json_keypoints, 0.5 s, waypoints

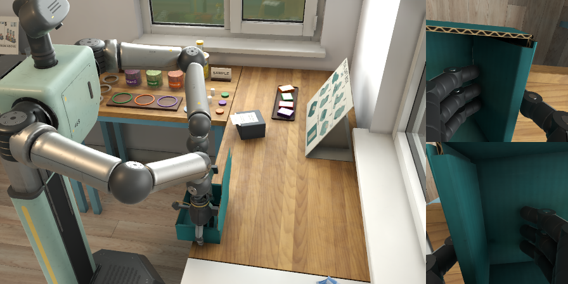R 509 -87 819, 0 4 -100, -1 100 4, 53, tips 0 -36 145, 23 35 147, 0 35 147, -23 35 147. L 492 90 840, 9 7 -99, -2 100 6, 35, tips 0 26 144, 23 -29 146, 0 -26 146, -23 -26 146. Base. Camera 742 -1016 1913, -16 79 -60, 98 17 -3
{"right": {"points": [508.7, -91.2, 939.4, 509.2, -123.1, 818.1, 508.6, -50.6, 820.7], "thumb": [0.0, -35.7, 145.1], "index": [23.0, 34.9, 146.7], "middle": [0.0, 34.6, 146.7], "ring": [-23.0, 34.6, 146.8]}, "left": {"points": [481.5, 82.0, 959.2, 491.4, 117.4, 841.7, 492.5, 62.6, 838.2], "thumb": [0.0, 26.1, 143.9], "index": [23.0, -28.9, 146.0], "middle": [0.0, -26.5, 146.0], "ring": [-23.0, -26.2, 146.0]}, "base": [0.0, 0.0, 0.000]}

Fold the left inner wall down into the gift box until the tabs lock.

{"right": {"points": [509.1, -90.7, 930.3, 508.6, -125.1, 810.0, 508.4, -54.0, 810.6], "thumb": [0.0, -36.1, 145.1], "index": [23.0, 39.2, 147.6], "middle": [0.0, 33.0, 147.3], "ring": [-23.0, 39.5, 148.5]}, "left": {"points": [485.3, 67.7, 948.8, 493.7, 109.0, 835.1, 494.8, 74.5, 828.1], "thumb": [0.0, 19.6, 143.2], "index": [23.0, -23.9, 146.1], "middle": [0.0, -21.5, 146.0], "ring": [-23.0, -21.7, 146.2]}, "base": [0.0, 0.1, 0.000]}
